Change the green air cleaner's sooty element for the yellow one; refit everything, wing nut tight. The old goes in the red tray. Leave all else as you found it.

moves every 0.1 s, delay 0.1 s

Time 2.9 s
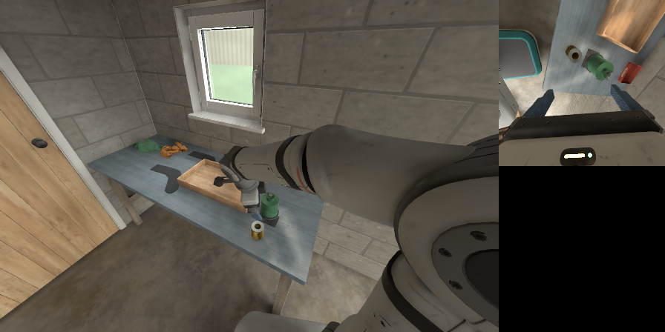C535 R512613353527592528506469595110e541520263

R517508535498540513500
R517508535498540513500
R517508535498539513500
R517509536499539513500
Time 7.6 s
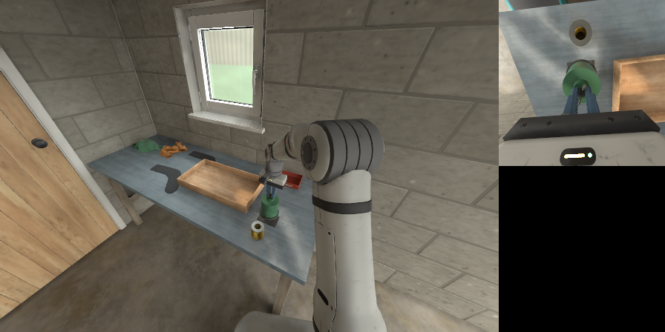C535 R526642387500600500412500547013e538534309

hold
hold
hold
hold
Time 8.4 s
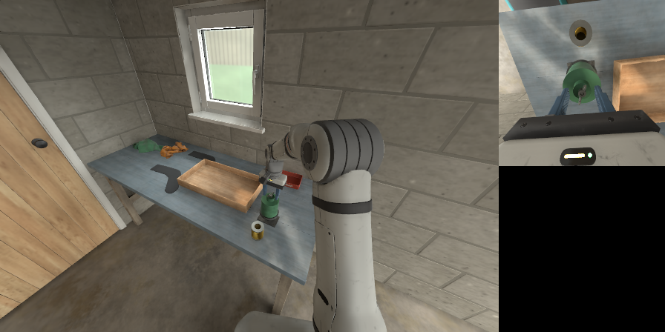C535 R526641387500600500412500547048e537534309

R498493514501504500500
R501496524500508500500
R495499525500510500500
R486500518500511500500
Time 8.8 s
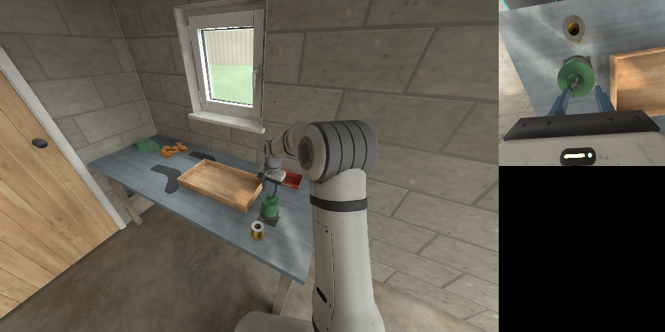C535 R525639394500600500416500554048e536538314

R479499505501511500500
R476499494500510500500
R481499483500510501500
R488499477500510501500
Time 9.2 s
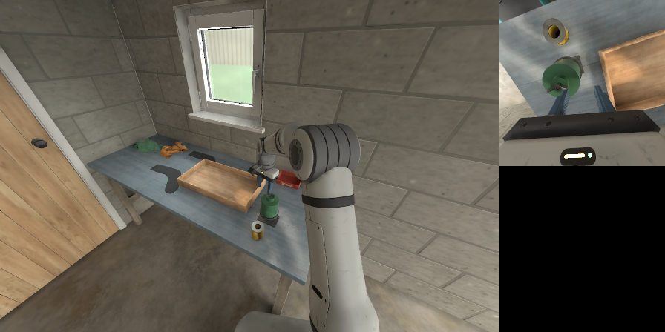C535 R517639395500600500425500566048e533538313

R502499477500511500500
R513499483500511500500
R523500493500511500500
R528500503500510500500
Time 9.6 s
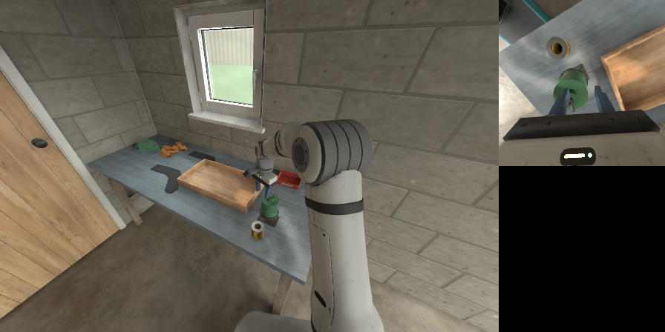C535 R519639387500600501436499577048e536534308

R527500514499510500500
R521500522499510500500
R509500525500510500500
R496500522500510500500
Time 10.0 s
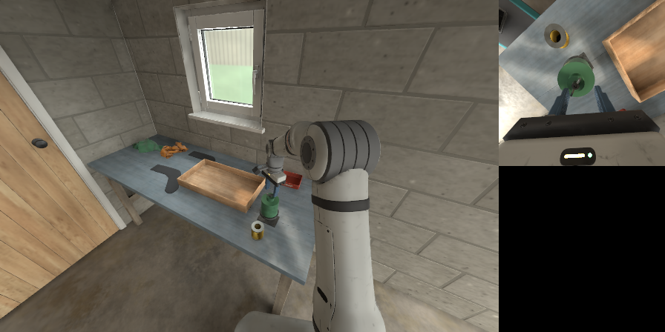C535 R528639393500600500447500585048e538536311

R484499514500511500500
R476500506501511500500
R474499494501510500500
R479499484500510500500
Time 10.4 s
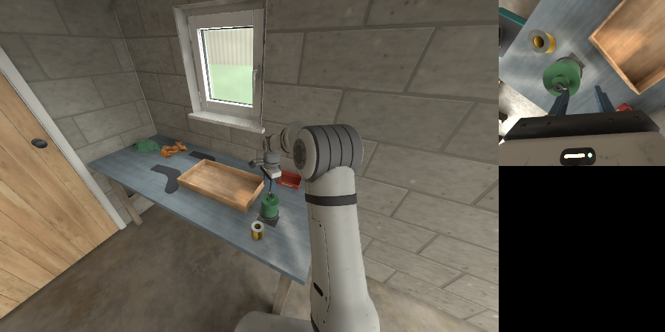C535 R522639398500600500463500593048e535539315

R491499479500511500500
R504500478500511500500
R517500483500510500500
R526499490499510500500
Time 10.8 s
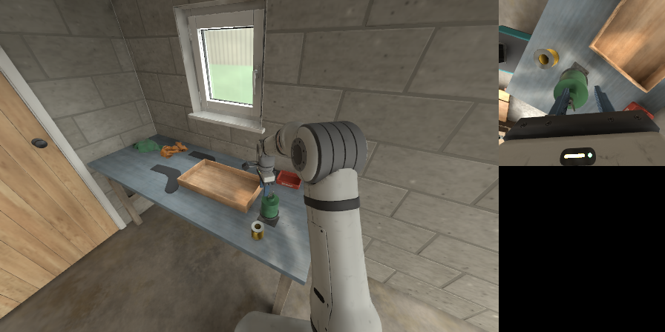C535 R519639391500600501476499597048e535536310

R530499502500510501500
R529500511500511500500
R520500518500510499500
R506500522500510500500
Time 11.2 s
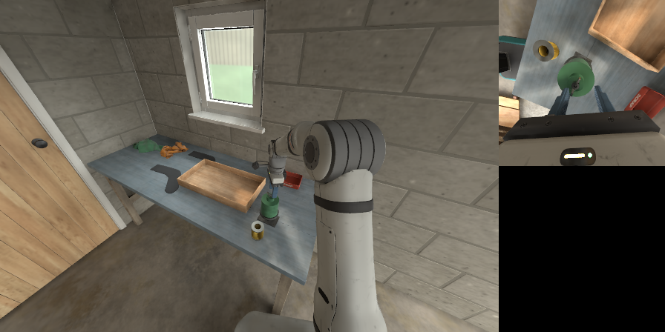C535 R530639391500600500491499600048e539535310

R492499520500510500500
R481499515500510500500
R475500505500510500500
R474500495500511500500
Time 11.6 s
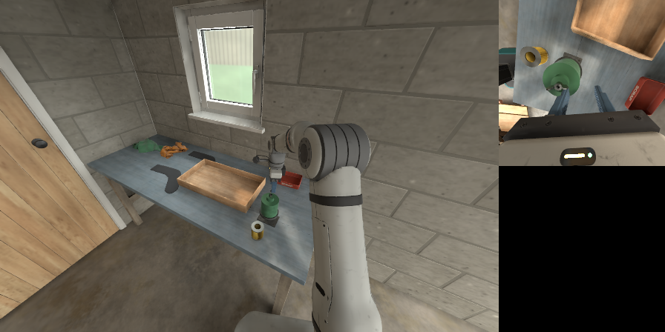C535 R529639399500600500506500600049e538539316

R482500485500511500500
R494499479500510500500
R508499477500510501500
R519499479500511501500
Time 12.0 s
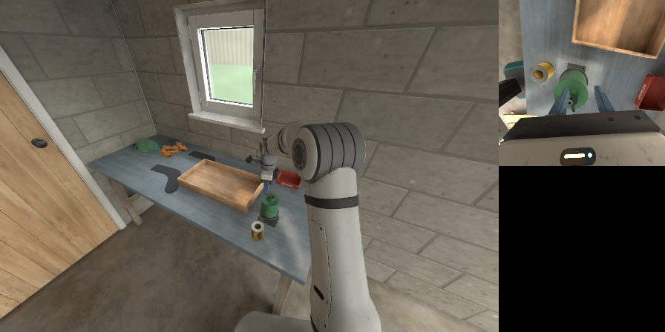C535 R522639393500600500523500597048e536536311

R528499487500511500500
R531499497500510500500
R525500508499510500500
R516500517499510500500
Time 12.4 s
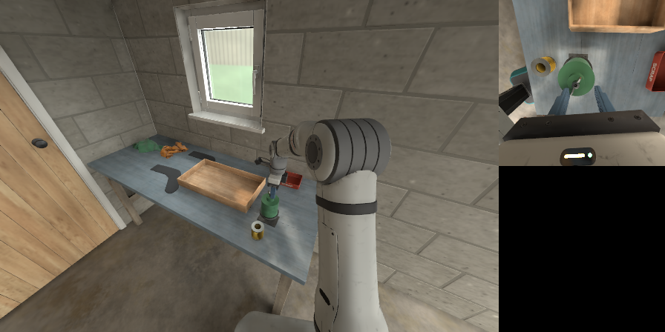C535 R532638389500600501537499593048e540534308

R502500522500510500500
R490500522500510500500
R480500516500511499500
R475500507501511500500
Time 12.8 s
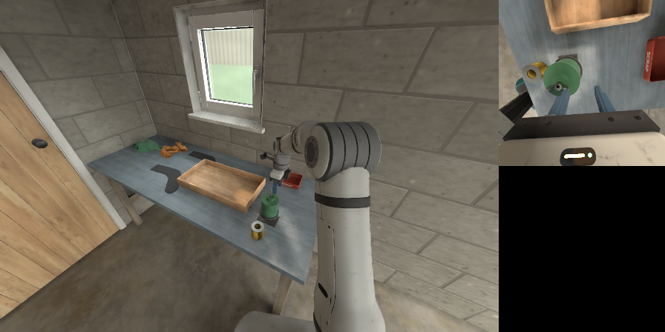C535 R534638397499600499550501587049e540538314

R477500495501510500500
R485499484500510500500
R497499476500511501500
R507499473500511501500
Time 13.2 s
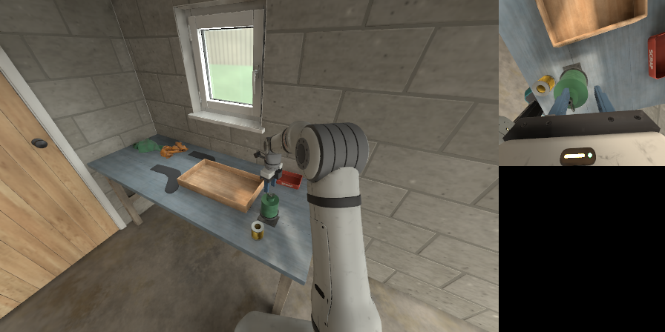C535 R525638395501600500563500578047e537537313

R513500477500511500500
R513501485499510500500
R503503493
R492505499
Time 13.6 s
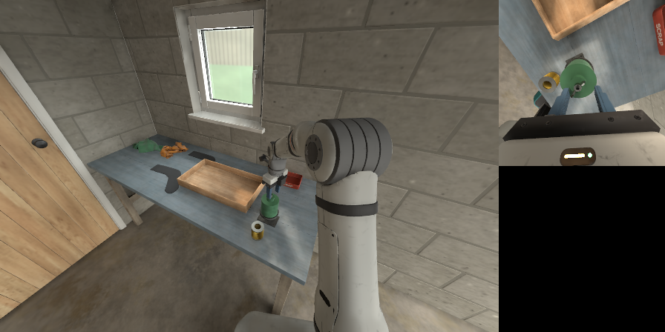C535 R530639387500600500574500567048e539533307

R489505502500500500500
R493503503
R497501501
R499501500
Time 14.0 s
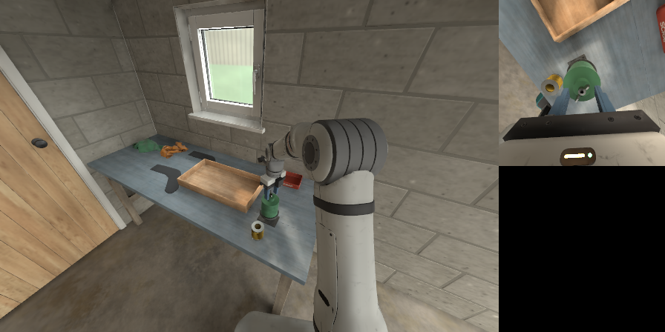C535 R527640387500600500575500566048e538534308

R500500500
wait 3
R500500500500500500460
R500500500500500500460
R500500500500500500460
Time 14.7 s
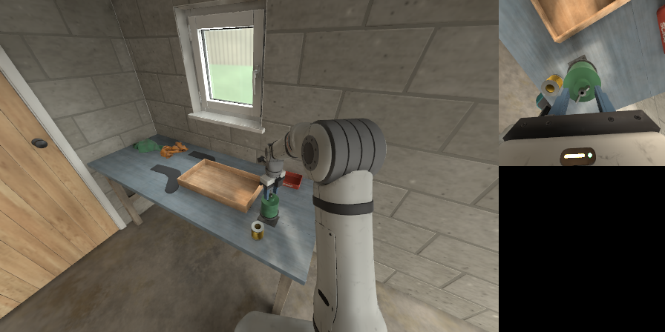C535 R526641387500600500575500566048e538534308

R500500500500500500460
R500500500500500500464
hold
hold
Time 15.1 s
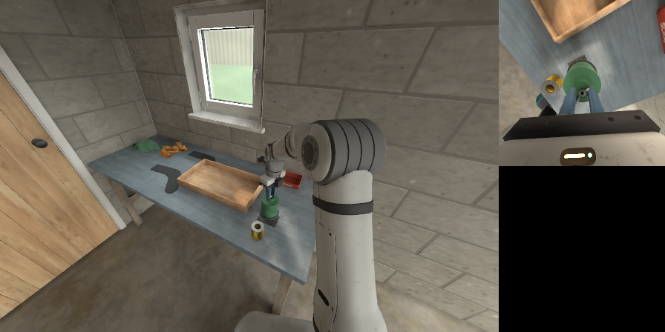C535 R526641387500600500575500566014e538534308

hold
R500499499500490500500
R500499499500472500500
R500499499500459499500
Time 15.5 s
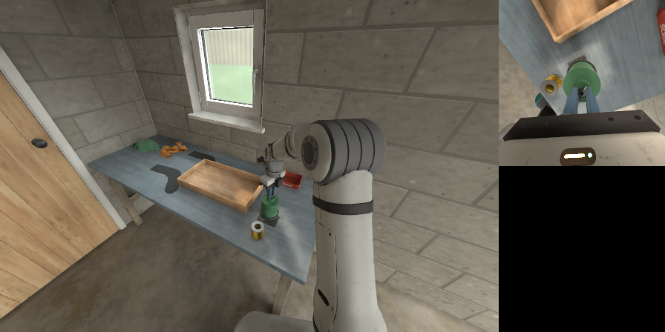C535 R526641387500600500568500573013e538534308

R500499499500454499500
R500499499500453499500
R500499499500453499500
R500499499500453499500
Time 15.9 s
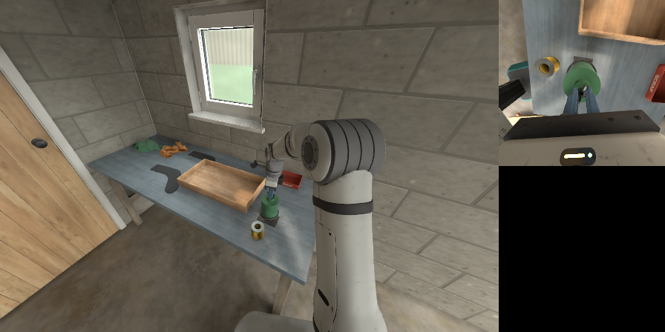C535 R526641387500600500508500600013e538534308

R500499499501454500500
R500498499500464500500
R500495499500482500500
R499495499
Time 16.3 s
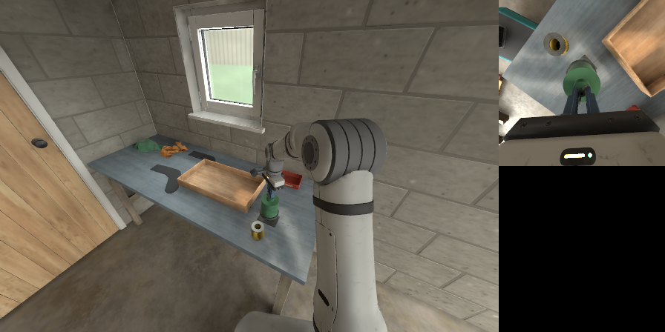C535 R526640387500600500452500588013e538534307

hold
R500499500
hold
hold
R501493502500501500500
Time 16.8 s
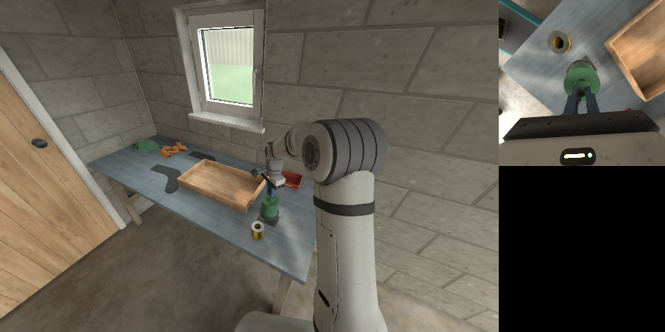C535 R526639387500600500451500587013e538533307

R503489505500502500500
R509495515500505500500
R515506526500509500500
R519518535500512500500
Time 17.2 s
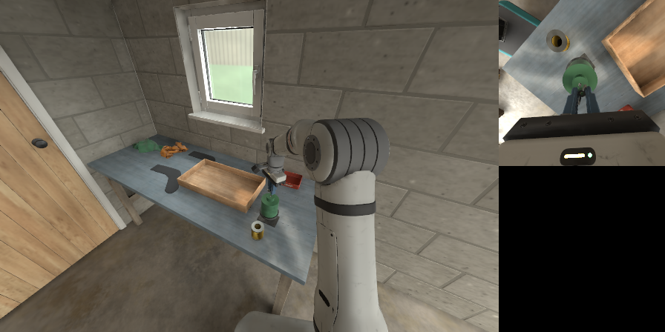C535 R529637392500600500456500590014e539536312

R520524537500515500500
R520528537500516500500
R520531536501517500500
R519535533501517500500
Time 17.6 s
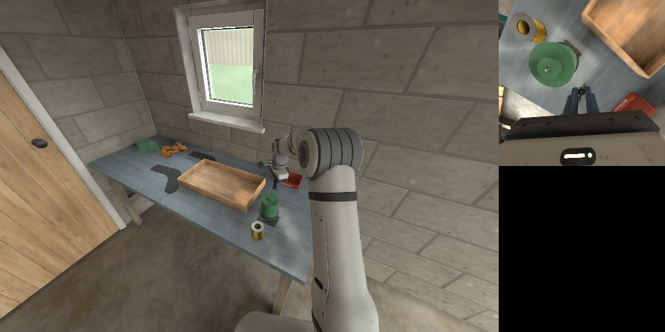C535 R536646405500600499474501597013e541544323

R517538530501516500500
R512542522501514500500
R507546514500512500500
R503544506500509500500
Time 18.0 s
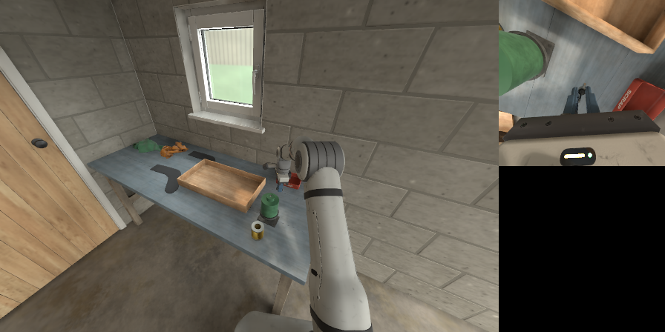C535 R543662418500600500497500600013e544558336

R501540502501507500500
R500529500
R500519500
R500512500
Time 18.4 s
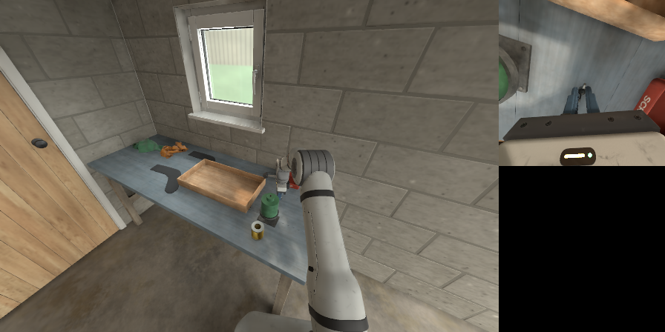C535 R543679419500600500507500600013e544567342

R500509499
R500507499
hold
hold
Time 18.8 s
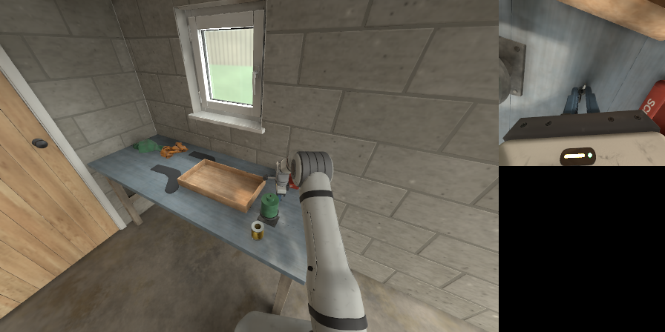C535 R543681420499600501507499600013e544569344

R500503499499500499525
R500500499
hold
hold
R500498500
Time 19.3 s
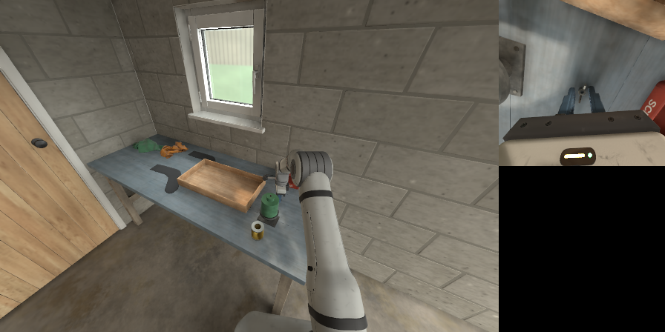C535 R543681419500600500507500600034e544569343

hold
hold
hold
hold
R500486500501504501540
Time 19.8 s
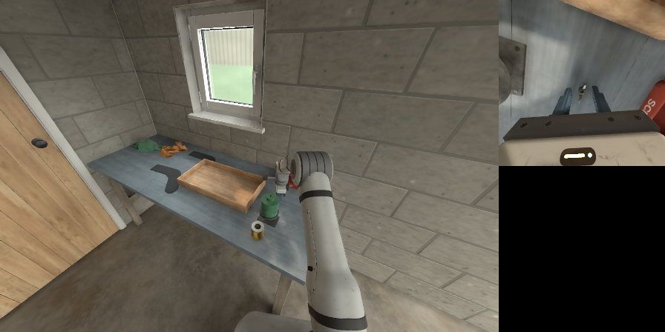C535 R543681419500600500507500600038e544569343

R500472500501508501540
R500456499503514500540
R499448499504520500540
R498444496505525502540
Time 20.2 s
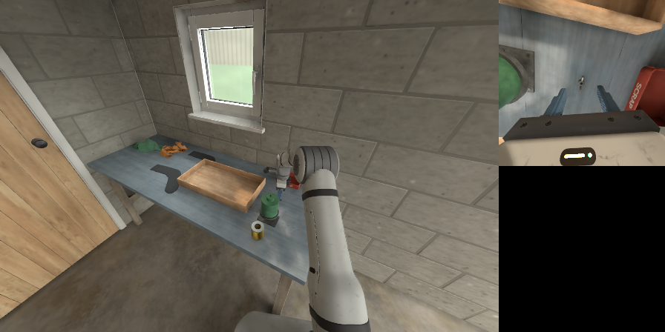C535 R543667419500600504523497597063e544562339

R497444493505528503540
R494447486505530503534
R489451478506530504500
R485460468506529505500
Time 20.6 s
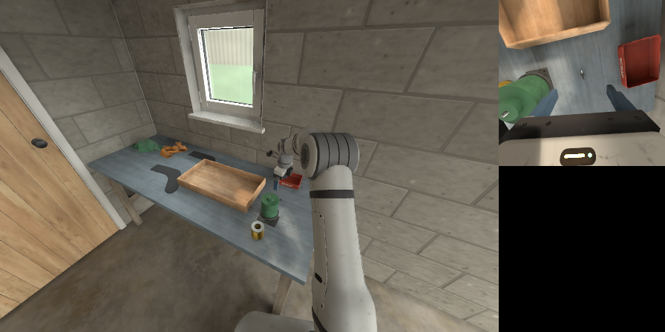C535 R541644415500599512561491579099e544548326

R481471460506529506500
R478488455505527506500
R477503453505525507500
R478519457505523507500
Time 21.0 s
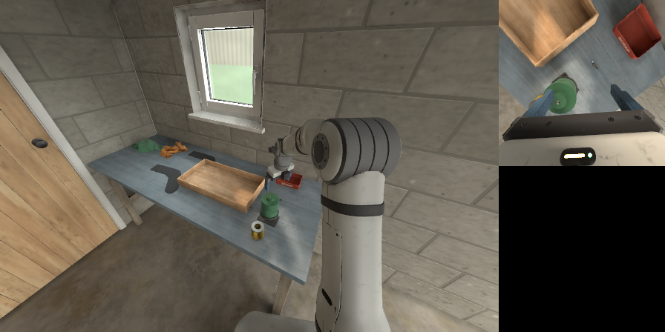C535 R533635398498598522588491547110e541533307

R481530465504520507500
R487537483503517507500
R493539499502514505500
R497534507501508503500
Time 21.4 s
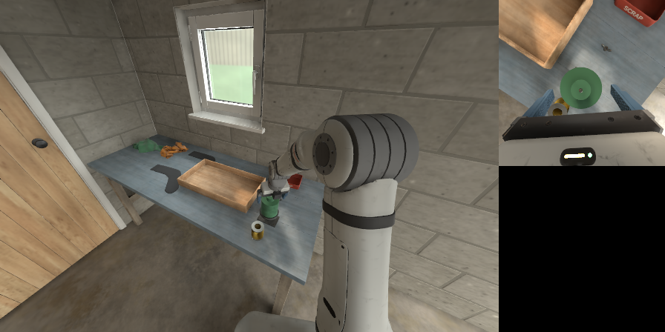C535 R527648386496596529598498519110e539529300

R499524507500503501500
R500511503
R500503501
R500500500
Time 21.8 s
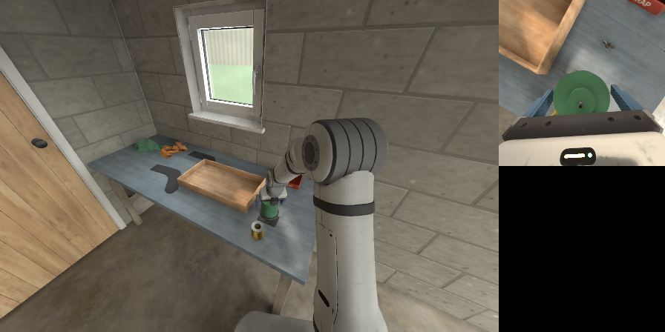C535 R526657388496596529599500514110e538533307

hold
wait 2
R500499500500500501460
R500499500500500501460
R500500500500500500460
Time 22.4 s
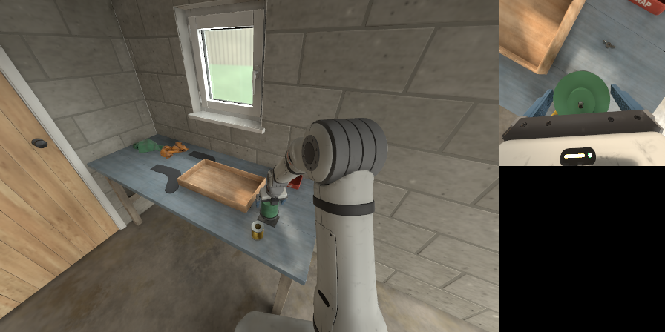C535 R526657388496596529599500515110e538534307

R500500500500500499460
R500500500500500500460
R500500500500500500460
R500500500500500500490
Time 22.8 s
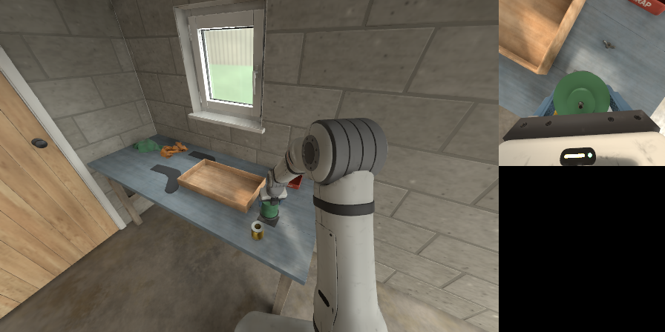C535 R526657388496596529599500515084e538534307

R500500500500500500490
R500500500500500500490
hold
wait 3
R500489499
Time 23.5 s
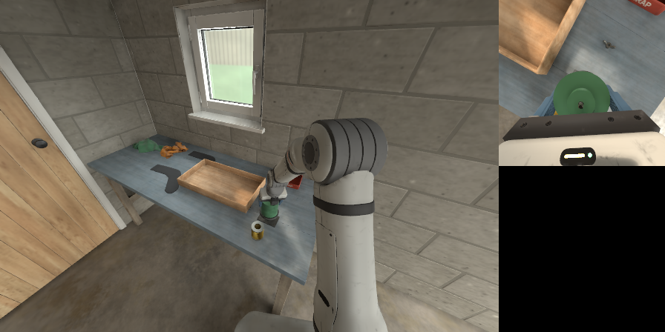C535 R526657388496596529599500515084e538534307

R500477499
R500461500
R500451500
R500446499
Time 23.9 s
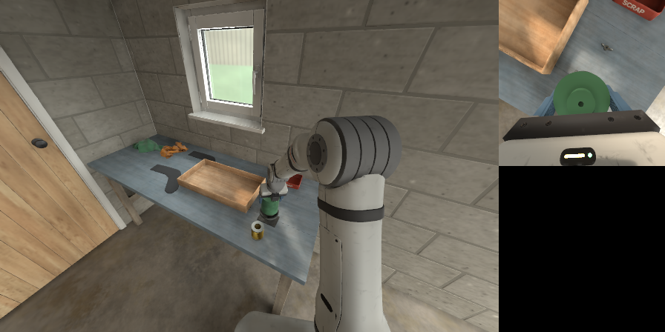C535 R526648388496596529599500515084e539531302

R500448499
R503456501500501500500
R508467503500502500500
R522485506500505500500
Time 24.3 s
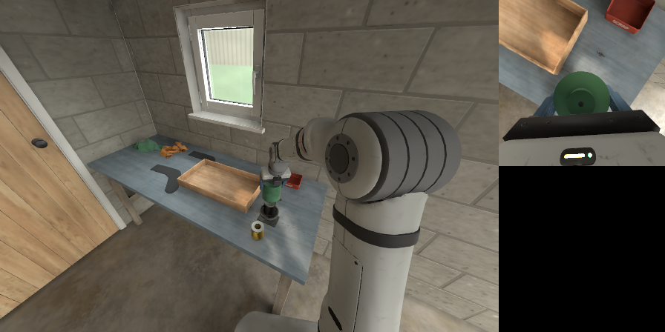C535 R527627388496596529599500514084e540526291

R536501510500508500500
R543516513500509500500
R544523514501509500500
R543529512501509500500
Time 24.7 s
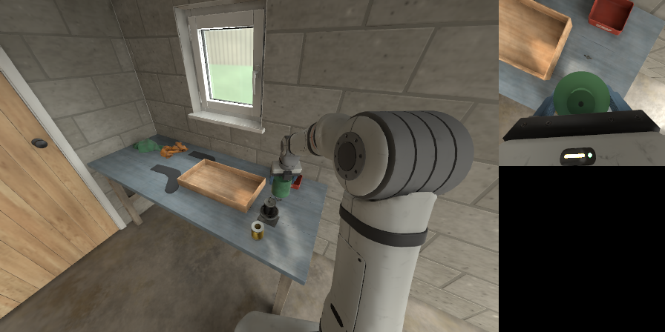C535 R542627393499596529600500503084e545527295

R542532511500509500500
R539536511500508499500
R535538511500507499500
R530542508500506499500
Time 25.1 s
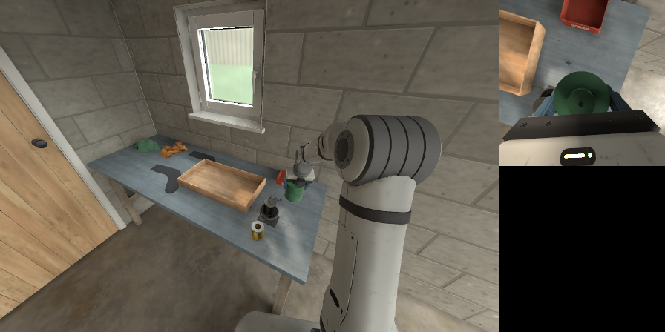C535 R559642398503596529600500490084e550533307

R525545506500505500500
R515546504
R506544502
R501533500
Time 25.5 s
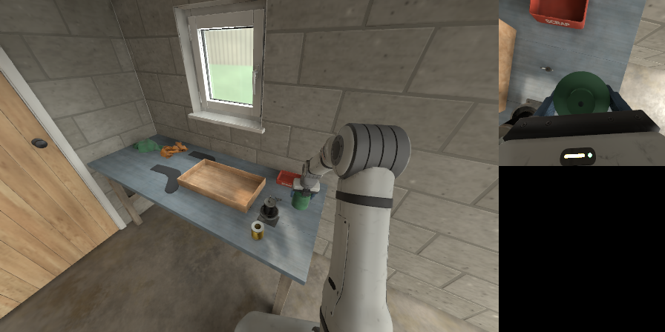C535 R568661401504596528599500485084e555541319

R500522499
R500513499
R500509500
R499504500
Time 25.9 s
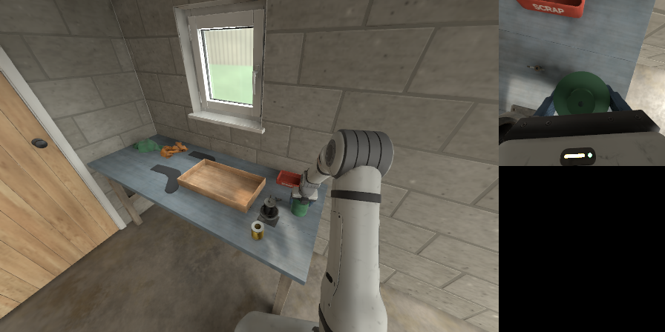C535 R568670401504596529599500485084e555545323

hold
hold
hold
R500500500501500500526
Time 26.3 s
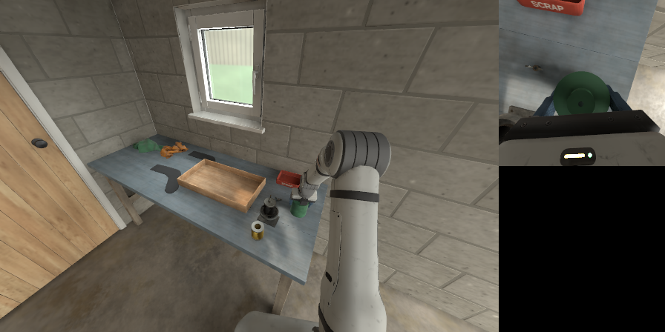C535 R568671401504596529599500485084e555545323

hold
hold
hold
hold
